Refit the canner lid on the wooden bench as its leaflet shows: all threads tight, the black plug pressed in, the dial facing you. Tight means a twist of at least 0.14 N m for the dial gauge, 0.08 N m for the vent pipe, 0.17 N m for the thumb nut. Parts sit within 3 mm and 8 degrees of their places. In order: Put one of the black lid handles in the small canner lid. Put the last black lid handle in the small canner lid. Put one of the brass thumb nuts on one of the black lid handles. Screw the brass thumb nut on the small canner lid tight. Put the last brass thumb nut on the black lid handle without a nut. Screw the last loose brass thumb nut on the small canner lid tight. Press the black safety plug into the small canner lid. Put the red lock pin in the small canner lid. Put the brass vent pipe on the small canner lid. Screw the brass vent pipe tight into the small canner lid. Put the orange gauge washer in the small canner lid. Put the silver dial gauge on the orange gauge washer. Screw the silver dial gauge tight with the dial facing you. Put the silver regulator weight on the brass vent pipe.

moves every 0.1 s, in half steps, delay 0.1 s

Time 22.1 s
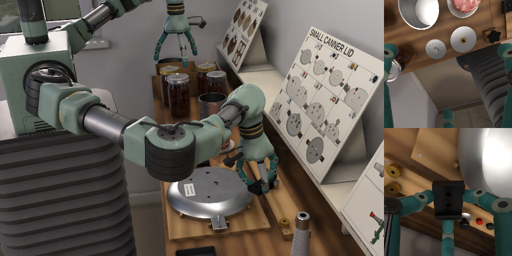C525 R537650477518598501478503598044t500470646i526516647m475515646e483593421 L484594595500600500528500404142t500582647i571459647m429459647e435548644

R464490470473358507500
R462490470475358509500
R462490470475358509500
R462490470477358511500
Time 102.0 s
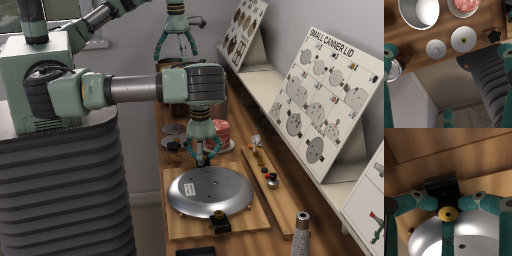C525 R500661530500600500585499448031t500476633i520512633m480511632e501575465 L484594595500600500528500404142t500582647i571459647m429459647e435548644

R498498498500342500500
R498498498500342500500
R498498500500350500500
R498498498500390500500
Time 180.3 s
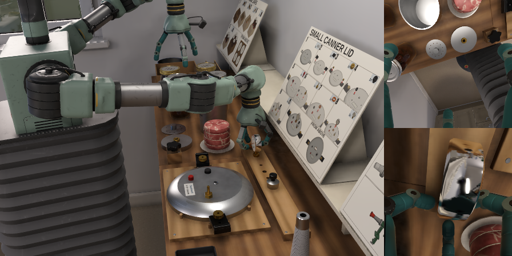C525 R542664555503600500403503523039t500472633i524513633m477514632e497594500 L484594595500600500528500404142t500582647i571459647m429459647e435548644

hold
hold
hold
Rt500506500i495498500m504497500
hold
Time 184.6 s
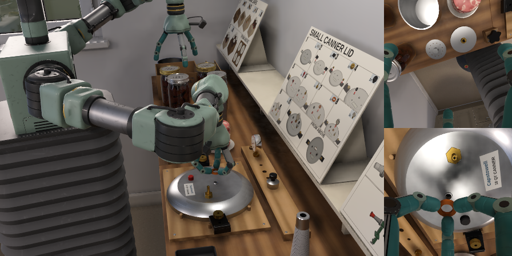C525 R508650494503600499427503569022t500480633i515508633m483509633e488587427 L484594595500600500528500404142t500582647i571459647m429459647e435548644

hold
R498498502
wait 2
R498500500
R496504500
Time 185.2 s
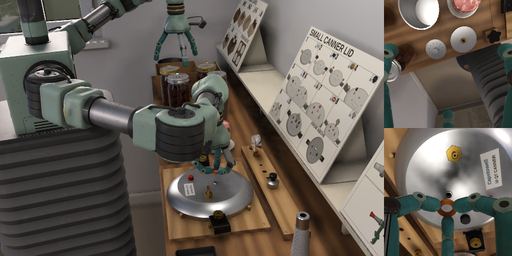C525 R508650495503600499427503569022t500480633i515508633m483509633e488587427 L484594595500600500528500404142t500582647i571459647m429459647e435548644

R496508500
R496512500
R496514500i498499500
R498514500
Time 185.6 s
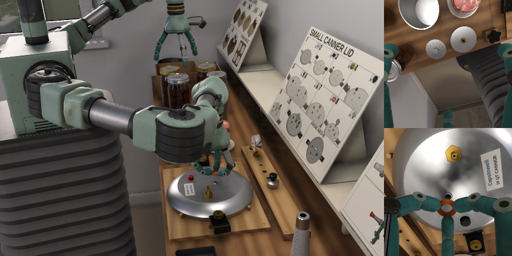C525 R508652495503600499427503569022t500480633i515508633m483509633e488588427 L484594595500600500528500404142t500582647i571459647m429459647e435548644

R498512500
R498512500
R496512500
R496514500502500500500
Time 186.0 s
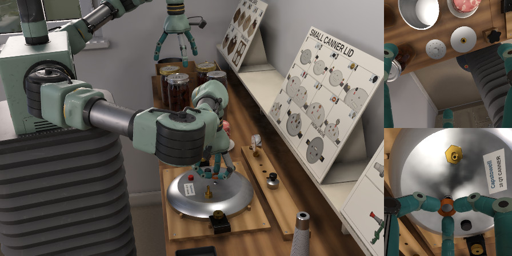C525 R508654495503600499427503569022t500480633i515508634m484509633e488589428 L484594595500600500528500404142t500582647i571459647m429459647e435548644

R496512500
R496512500
R498512500
R498512500
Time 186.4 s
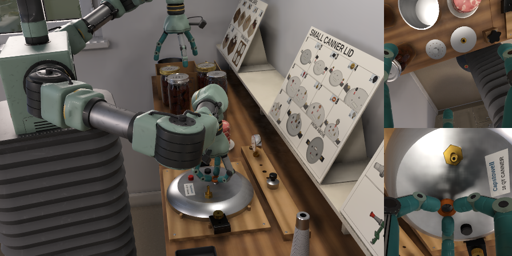C525 R508657495503600500427502569022t500480633i515508634m484509633e487591427 L484594595500600500528500404142t500582647i571459647m429459647e435548644

R498514500
R498512500
R498510500
hold
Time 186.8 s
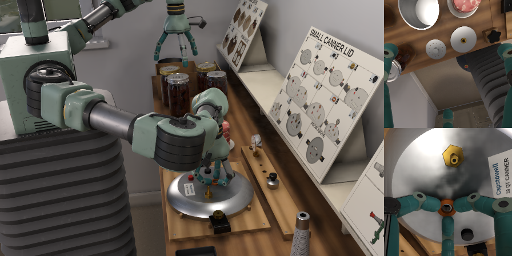C525 R508659495503600500427502569022t500480633i515508633m484509633e487592427 L484594595500600500528500404142t500582647i571459647m429459647e435548644

R498498500t500503499i497498498m504496497
R498496500m505496497
hold
hold
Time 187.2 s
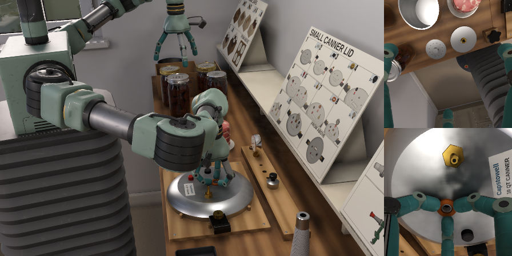C525 R508659495503600500427502569022t500480633i515508633m483509633e487593428 L484594595500600500528500404142t500582647i571459647m429459647e435548644

hold
hold
R498496500m504497497
Rt500501499i499500499m502499499
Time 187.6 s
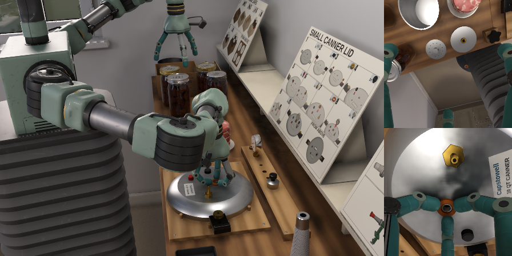C525 R508659495503600500427502569022t500479633i515508633m484509633e487593428 L484594595500600500528500404142t500582647i571459647m429459647e435548644

R498494500t500499500i501500500m499500500
R498490500t500498500i502501500m498501500
R498478502500496498500t500496500i503502500m497502500
R501466506500486498500t500492500i509506500m492505500
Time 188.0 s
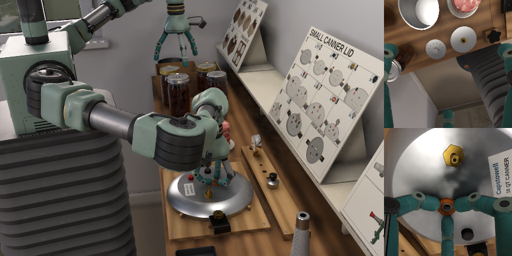C525 R508659495503600500427502569024t500478633i516508633m483509633e487592427 L484594595500600500528500404142t500582647i571459647m429459647e435548644

R510460519498458496500t500490500i512508500m490507500
R520462532498426496500m491505501
R529468545495392494500
R536474552493372493500
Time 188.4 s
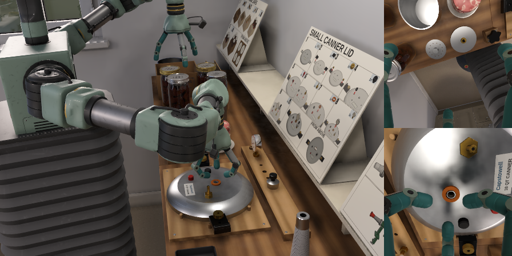C525 R510653498505600500413504549047t500468633i527516633m473515633e489589429 L484594595500600500528500404142t500582647i571459647m429459647e435548644

R539480558491360493500
R541482560491356491500m500501500
R541482560489354491500
R541480560487352491500
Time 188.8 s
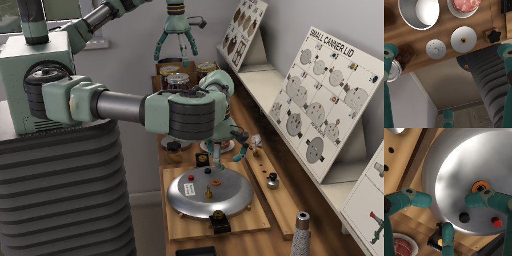C525 R517650507509600500404508474050t500467633i528517633m472516633e494582438 L484594595500600500528500404142t500582647i571459647m429459647e435548644

R539480560485352490500
R541482560483352490500
R541482560483354490500
R541482558481354490500
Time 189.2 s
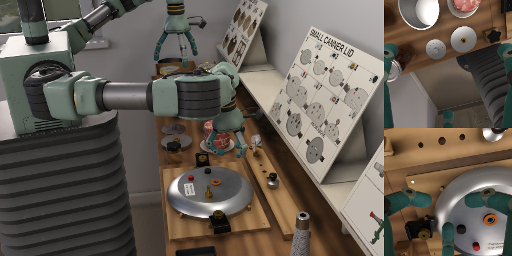C525 R524648517513599501455507411050t500468633i529517633m472516633e497575448 L484594595500600500528500404142t500582647i571459647m429459647e435548644

R541482558479354490500
R541480558477354488500
R541482560475354489500
R541480560475356489500
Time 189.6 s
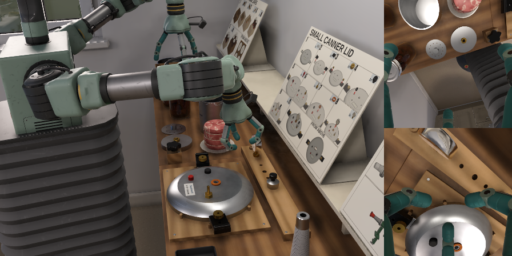C525 R531645526517598502534495406050t500468633i529517633m472516633e499569459 L484594595500600500528500404142t500582647i571459647m429459647e435548644

R541482558473356489500
R538482556473360489500
R536484550473372489500
R531484545475390489500
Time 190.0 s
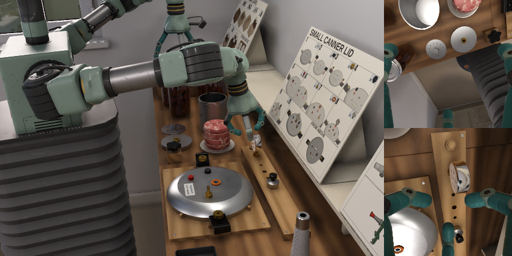C525 R538643536522598502590481460050t500468633i529517633m472516633e500565470 L484594595500600500528500404142t500582647i571459647m429459647e435548644

R522488534481416492500
R515492523485440494500
R507494511492466497500
hold
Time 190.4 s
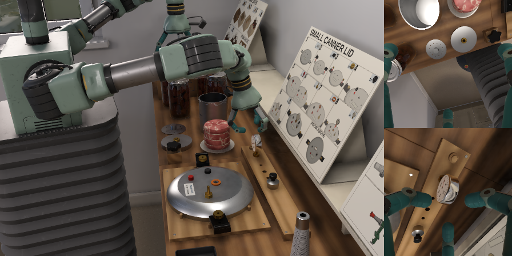C525 R542641542525597502597475508050t500468633i529517633m472516633e500563478 L484594595500600500528500404142t500582647i571459647m429459647e435548644

hold
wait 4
R498498496
hold
hold
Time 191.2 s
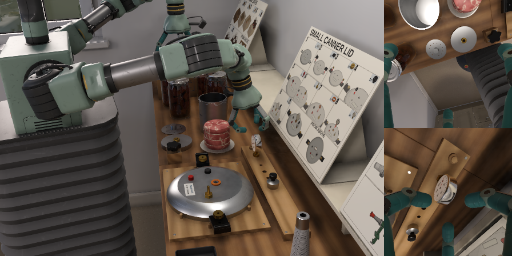C525 R542641542525597502596475512050t500468633i529517633m472516633e500562479 L484594595500600500528500404142t500582647i571459647m429459647e435548644

R502512498
R508526497502502500500
R516544498
R518556498502504500500
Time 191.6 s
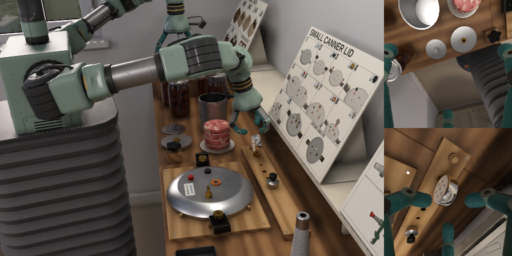C525 R543644542525597503596475511050t500468633i529517633m472516633e500564479 L484594595500600500528500404142t500582647i571459647m429459647e435548644

R518562498500504502500
R512566499500502504500
R506564499499500510500
R500562500500500516500
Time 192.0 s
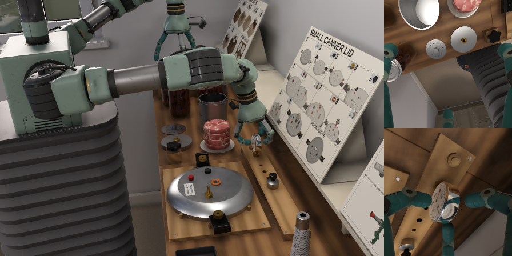C525 R546654542524597503597476509050t500468633i529517633m472516633e501571481 L484594595500600500528500404142t500582647i571459647m429459647e435548644

R494554499498500520500
R490544497498500522500
R488534497498500520500
R488526497498500518500
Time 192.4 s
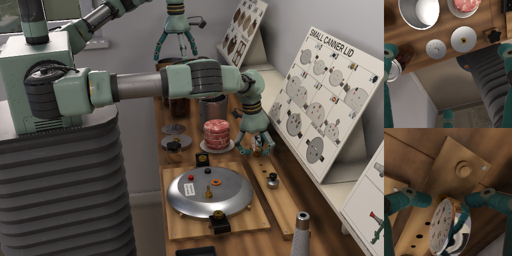C525 R546663542513599501599487510050t500468633i529517633m472516633e501579486 L484594595500600500528500404142t500582647i571459647m429459647e435548644

hold
R494506499499500506500
hold
hold
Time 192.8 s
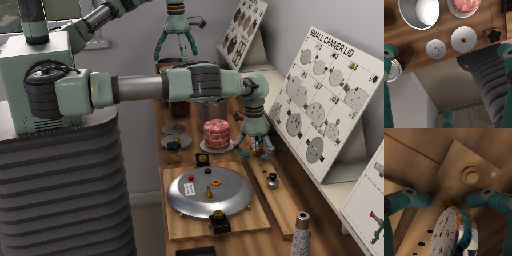C525 R545666542506600501599494510049t500468633i529517633m472516633e500582488 L484594595500600500528500404142t500582647i571459647m429459647e435548644

hold
Rt500503499i496497499m503498499
Rt500504500i495497500m504497499
hold
Rt500502500i496498500m505497500
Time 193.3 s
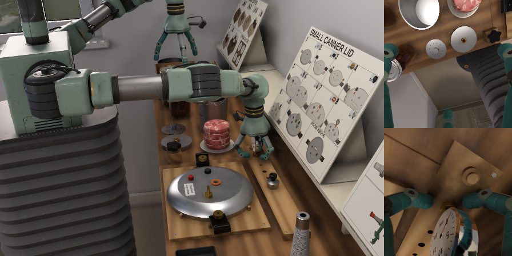C525 R544666542506600500599494510043t500471633i525514633m475515633e500583489 L484594595500600500528500404142t500582647i571459647m429459647e435548644

Rt500502500i495498500
Rt500507500i495498500m504498500
Rt500505500i496497500m505498500
Rt500504500i496497500m505497500
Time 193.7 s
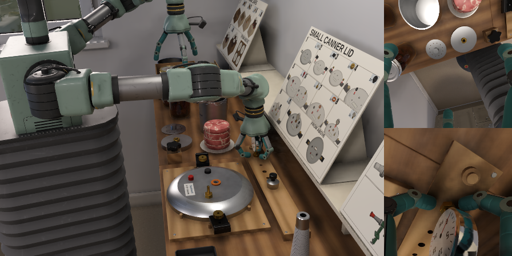C525 R544666542506600500599494510034t500474633i521512633m479512633e500583489 L484594595500600500528500404142t500582647i571459647m429459647e435548644

Rt500503500i496497500m504497500
Rt500503500i495498500m504497500
Rt500504500i495498500m505497500
Rt500504500i495497500m505498500
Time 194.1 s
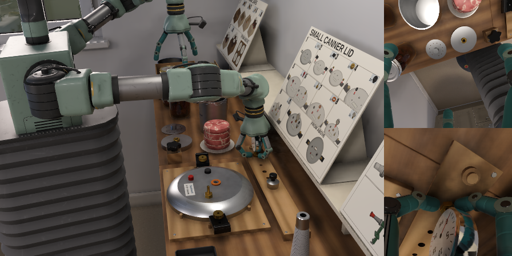C525 R544666542506600500599494510022t500480633i515509633m484509633e500583489 L484594595500600500528500404142t500582647i571459647m429459647e435548644

Rt500504500i500499500m505498500
Rt500504500m500500499
Rt500501499i497498498m503499498
Rt500502498i493496496m505497496
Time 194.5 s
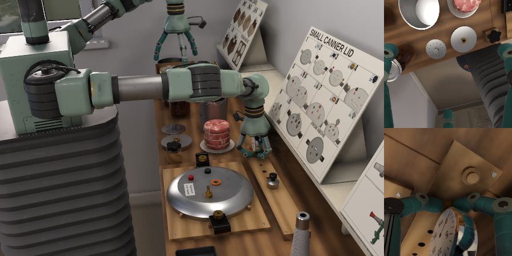C525 R544666542506600500599494510017t500483633i515508633m487508633e500583489 L484594595500600500528500404142t500582647i571459647m429459647e435548644

Rt500503497i491496495m507496495
Ri493497496m506496496
hold
Rm507497496
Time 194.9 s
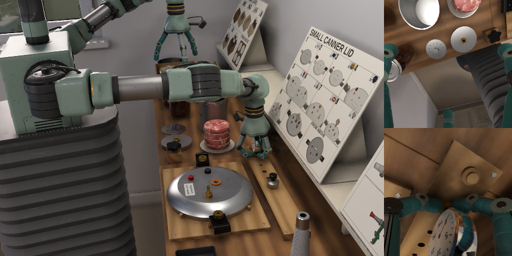C525 R545666542506600500599494510015t500483632i513507633m487507632e500583489 L484594595500600500528500404142t500582647i571459647m429459647e435548644

R496494498
R496482498i493496496
R496466496
R485448496
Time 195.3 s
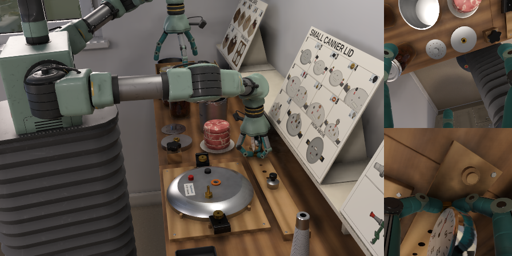C525 R544665542506600500599494510015t500483632i513507633m487507632e500582489 L484594595500600500528500404142t500582647i571459647m429459647e435548644

R473434493t500504497i493496495
R451424479i492496495m508496496
R433418459t500505497i491496494m508496495
R418422433
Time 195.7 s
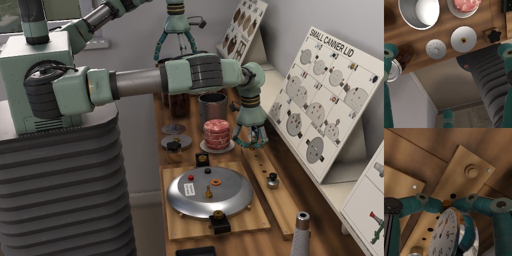C525 R541657541506600500599494510015t500483632i513507633m487507632e501575485 L484594595500600500528500404142t500582647i571459647m429459647e435548644

R412430411500500502500
R412436397
R412440391
R412442391500498502500
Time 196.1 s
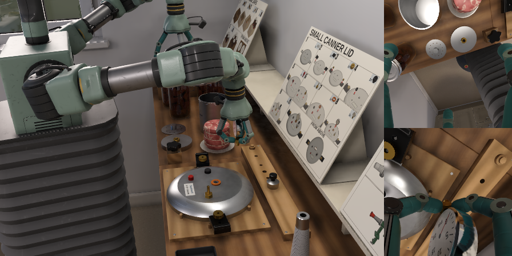C525 R527644527506600501599494510015t500483632i512507632m487507632e500563467 L484594595500600500528500404142t500582647i571459647m429459647e435548644

R413450389
R421478386
R433512385
R450544393498498502500
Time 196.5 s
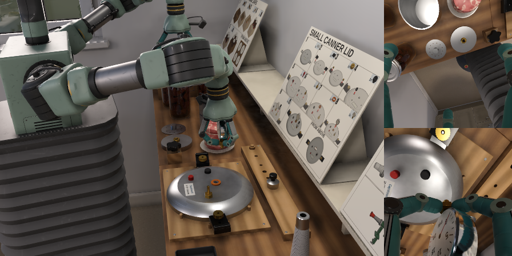C525 R513638509506600501599494511015t500483632i512507632m487507632e494557446 L484594595500600500528500404142t500582647i571459647m429459647e435548644

R468562411
R481562440
R490552465
R494530487
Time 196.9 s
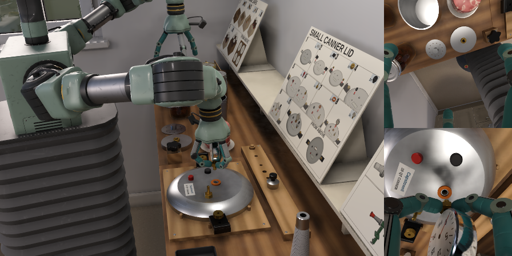C525 R508647495505600501599495512014t500483632i512507632m487507632e489562432 L484594595500600500528500404142t500582647i571459647m429459647e435548644

hold
hold
hold
hold
hold
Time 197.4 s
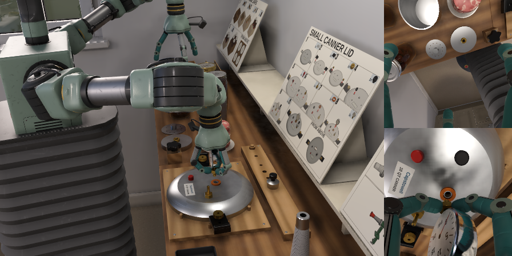C525 R508650494505600501599495512014t500483632i512507632m487507632e489564431 L484594595500600500528500404142t500582647i571459647m429459647e435548644

hold
R498496502
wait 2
R498500502
R500504502502498498500
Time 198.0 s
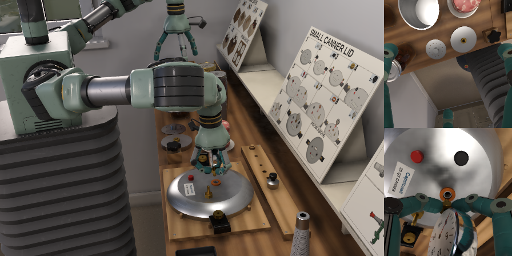C525 R508650494505600501599495512014t500483632i512507632m487507632e489564431 L484594595500600500528500404142t500582647i571459647m429459647e435548644

R500508502502498496500
R502510502504496496500
R500512502
R500512500502498498500
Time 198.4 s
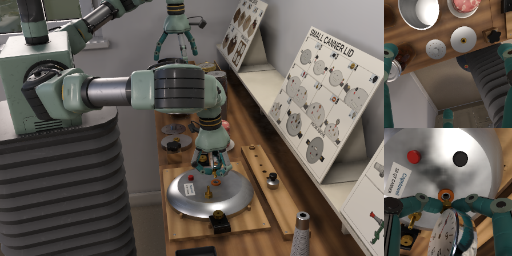C525 R509652495507600502599493513014t500483632i512507632m487507632e489565431 L484594595500600500528500404142t500582647i571459647m429459647e435548644

R498512500
R498512500
R496512500
R498512500
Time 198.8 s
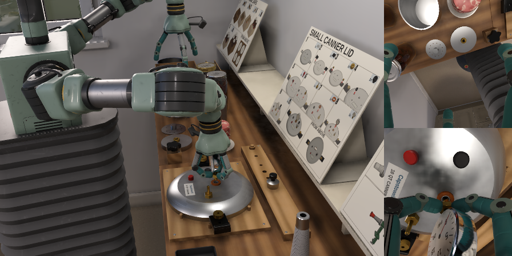C525 R509655495507600502599492514014t500483632i512507632m487507632e489567431 L484594595500600500528500404142t500582647i571459647m429459647e435548644

R498512500
R498512500
R496512500
R498512500
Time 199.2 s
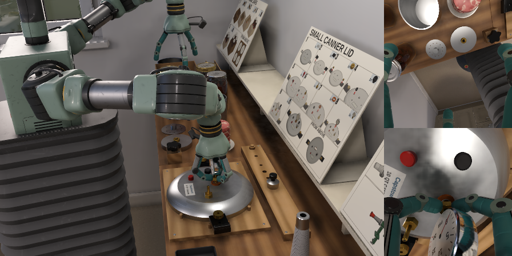C525 R509657495507600502599492514015t500483632i512507632m487507632e490568431 L484594595500600500528500404142t500582647i571459647m429459647e435548644

R498508500
R498496500
hold
hold
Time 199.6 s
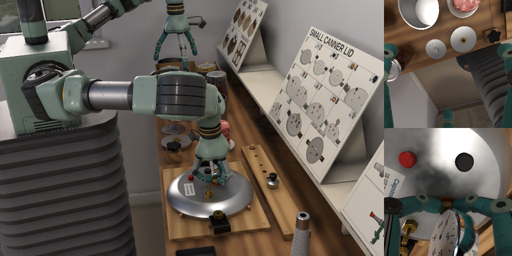C525 R509658495507600502599492514014t500483632i512507632m487507632e490569431 L484594595500600500528500404142t500582647i571459647m429459647e435548644

hold
hold
hold
R498498500500508500500
R498498500502548502500
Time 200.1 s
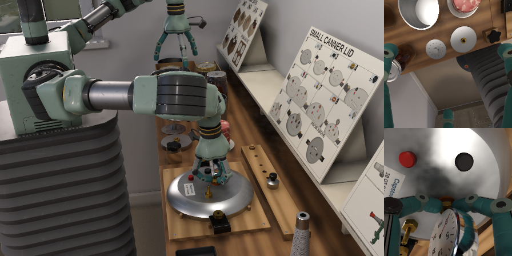C525 R509658495507600502599492513014t500483632i512507632m487507632e490569431 L484594595500600500528500404142t500582647i571459647m429459647e435548644

R500498500505596506500
R500498500507634507500
R500498500507650507500
R498498498505654508500i492496496m509497495
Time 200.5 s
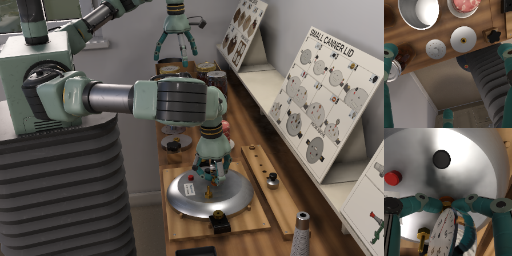C525 R509658495505600502593496464014t500483632i512507632m487507632e490571431 L484594595500600500528500404142t500582647i571459647m429459647e435548644

R498498498505656506500
R498498500503656506500
R498498500503656506500
R498498500501656506500
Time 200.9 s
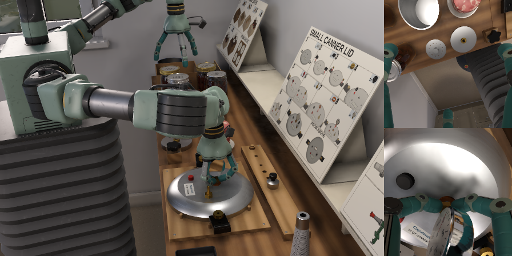C525 R509658494502600500533500405015t500483632i512506633m487507632e489576429 L484594595500600500528500404142t500582647i571459647m429459647e435548644

R498498500500656504500e500524498
R498498500500658502500
R498498500500658500500
R498498500500658500500
